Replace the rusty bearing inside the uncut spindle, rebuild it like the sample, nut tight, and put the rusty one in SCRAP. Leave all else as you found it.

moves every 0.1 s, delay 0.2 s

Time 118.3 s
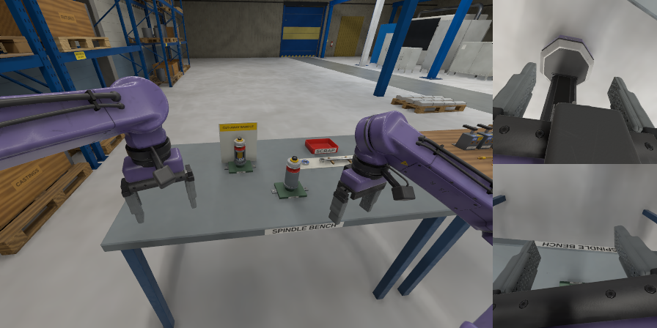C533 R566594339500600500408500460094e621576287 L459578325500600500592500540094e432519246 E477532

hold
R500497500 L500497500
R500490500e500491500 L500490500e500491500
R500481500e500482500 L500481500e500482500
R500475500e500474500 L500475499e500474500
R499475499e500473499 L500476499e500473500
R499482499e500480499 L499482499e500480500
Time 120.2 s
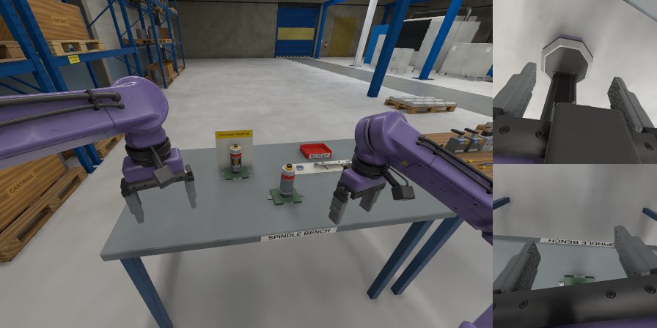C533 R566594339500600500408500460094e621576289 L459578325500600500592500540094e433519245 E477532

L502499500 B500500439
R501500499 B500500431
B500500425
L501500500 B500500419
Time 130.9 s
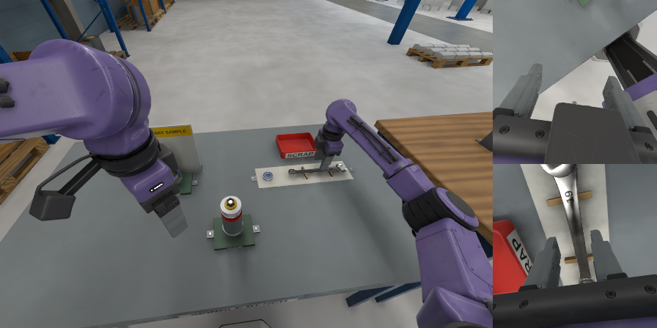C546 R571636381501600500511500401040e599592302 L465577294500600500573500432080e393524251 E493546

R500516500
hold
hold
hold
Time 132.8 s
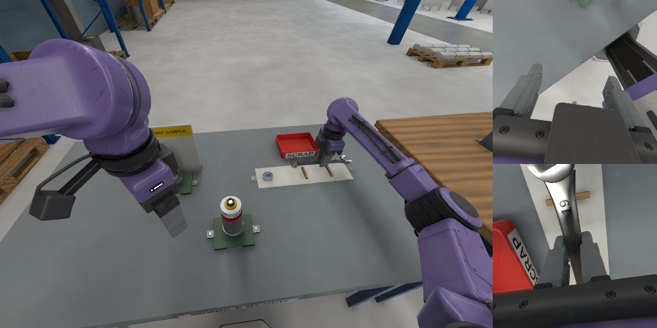C546 R571632380501600500512500401019e600590302 L465577294500600500573500432080e393524251 E493546

hold
hold
R497496498500502500500 L500500499500514500465
R493493497500506501500 L500500500500530500500
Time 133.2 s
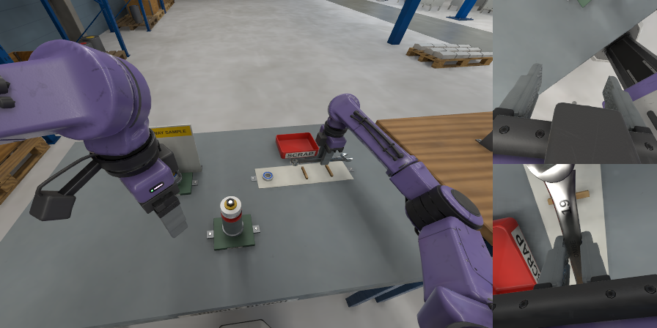C546 R571630380501600500512500401019e600590302 L465577294500600500573500432080e393524251 E493546

R485486495500512501500 L500500500500549500500e492516516
R478480493500518500500 L499500500500559500500
R469474490500524500500 L499500500500565500500
R464469489500529500500e494483507 L499500500500567500500e493523521
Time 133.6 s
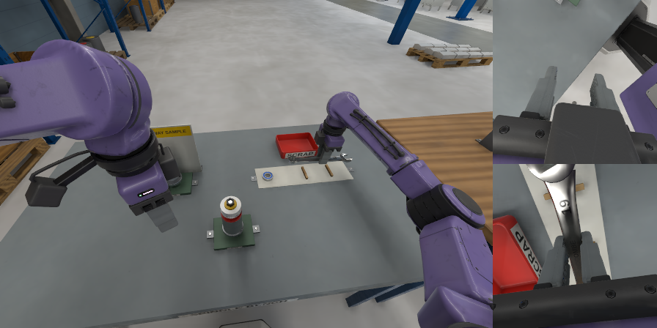C546 R568628379500600500503500400019e600589303 L465577294500600500544500410045e392526253 E493546

R461467487500531500500e491482508 L500500499500568500500
R461466487500532500500 L500500499500568500500
R460466488499532500500 L500500500500568500500
R460467487499532501500 L500501500500568500500e497524519
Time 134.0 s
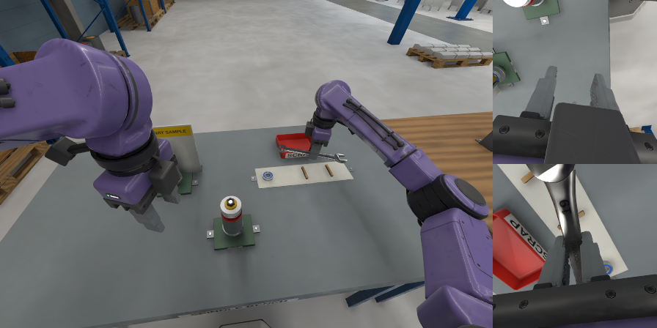C546 R557618375500600500470501405019e599583304 L465577294500600500467500406045e390534261 E493546

R458469487500532501500 L500500500500568499500
R457472486500532501500 L500500499500568499500
R454477485500532500500e480477508 L500500500500568500500e500524518
R452481485500532500500e477478508 L500500499500568500500
